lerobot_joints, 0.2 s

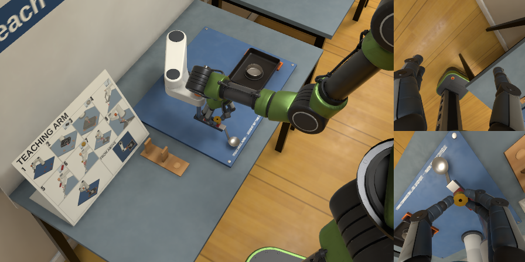R joints 11 11 71 -31 -106 -54, 465 -351 898, 1 0 -100, 76 65 1, 18, tips 0 -18 144, 12 17 146, -12 18 145. L joints 32 15 75 46 -86 85, 551 403 958, 14 -3 -99, 51 -85 10, 126, tips 0 75 145, 12 -74 147, -12 -74 147. Torso joints 827. Base. Camera 248 507 2092, 18 -54 -82, -94 -33 1
{"right_j1.pos": 11.0, "right_j2.pos": 10.9, "right_j3.pos": 71.1, "right_j4.pos": -31.4, "right_j5.pos": -106.2, "right_j6.pos": -53.6, "right_grip.pos": 14, "right_thumb_x.pos": 0.0, "right_thumb_y.pos": -17.7, "right_thumb_z.pos": 144.2, "right_index_x.pos": 11.5, "right_index_y.pos": 17.1, "right_index_z.pos": 145.5, "right_middle_x.pos": -11.5, "right_middle_y.pos": 17.5, "right_middle_z.pos": 145.5, "left_j1.pos": 32.0, "left_j2.pos": 14.5, "left_j3.pos": 74.7, "left_j4.pos": 46.2, "left_j5.pos": -85.7, "left_j6.pos": 84.7, "left_grip.pos": 100, "left_thumb_x.pos": 0.0, "left_thumb_y.pos": 75.2, "left_thumb_z.pos": 145.4, "left_index_x.pos": 11.5, "left_index_y.pos": -74.1, "left_index_z.pos": 146.5, "left_middle_x.pos": -11.5, "left_middle_y.pos": -74.1, "left_middle_z.pos": 146.5, "t1.pos": 826.8, "forward.pos": 0.0, "left.pos": 0.0, "turn_left.pos": 0.0}

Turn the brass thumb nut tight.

{"right_j1.pos": 12.3, "right_j2.pos": 13.1, "right_j3.pos": 68.3, "right_j4.pos": -26.8, "right_j5.pos": -111.2, "right_j6.pos": -44.4, "right_grip.pos": 3, "right_thumb_x.pos": 0.0, "right_thumb_y.pos": -1.2, "right_thumb_z.pos": 137.5, "right_index_x.pos": 11.5, "right_index_y.pos": 5.0, "right_index_z.pos": 141.5, "right_middle_x.pos": -11.5, "right_middle_y.pos": 5.7, "right_middle_z.pos": 141.5, "left_j1.pos": 32.0, "left_j2.pos": 14.5, "left_j3.pos": 74.8, "left_j4.pos": 46.2, "left_j5.pos": -85.8, "left_j6.pos": 84.7, "left_grip.pos": 100, "left_thumb_x.pos": 0.0, "left_thumb_y.pos": 75.2, "left_thumb_z.pos": 145.4, "left_index_x.pos": 11.5, "left_index_y.pos": -74.1, "left_index_z.pos": 146.5, "left_middle_x.pos": -11.5, "left_middle_y.pos": -74.1, "left_middle_z.pos": 146.5, "t1.pos": 826.9, "forward.pos": -0.1, "left.pos": 0.0, "turn_left.pos": 0.0}
